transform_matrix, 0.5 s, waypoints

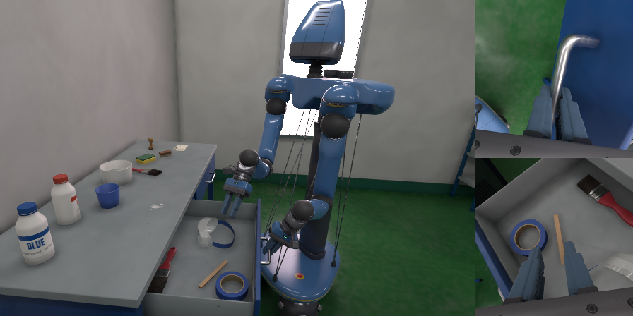R 575 242 213, 55 36 -75, 49 -87 -6, 28. L 440 321 50, 43 -26 -86, 74 -45 50, 12. Camera 940 1012 747, -43 -83 -35, -90 44 3
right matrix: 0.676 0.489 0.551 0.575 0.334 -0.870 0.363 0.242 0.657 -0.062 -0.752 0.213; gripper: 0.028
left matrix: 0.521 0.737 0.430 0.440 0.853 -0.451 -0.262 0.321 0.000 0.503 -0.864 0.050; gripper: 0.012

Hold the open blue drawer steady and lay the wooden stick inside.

right matrix: 0.666 0.486 0.566 0.573 0.321 -0.872 0.370 0.241 0.673 -0.065 -0.737 0.220
left matrix: 0.514 0.741 0.432 0.439 0.858 -0.444 -0.258 0.320 0.000 0.503 -0.864 0.049; gripper: 0.030
